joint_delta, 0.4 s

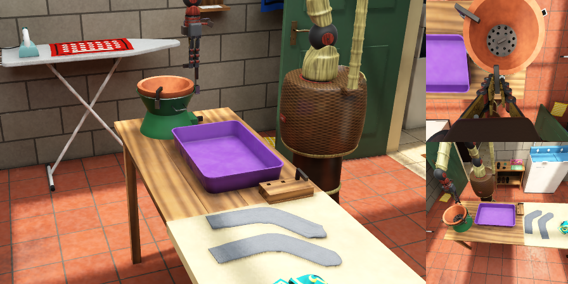R joints 7 15 19 90 0 55 -14, 613 -74 302, 0 0 -100, 12 -99 0, 11. Torso joints 253. Base. Camera 1139 2061 926, -25 -87 -42, -96 28 1

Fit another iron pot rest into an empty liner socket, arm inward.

R513503500496497497504489 B500500500
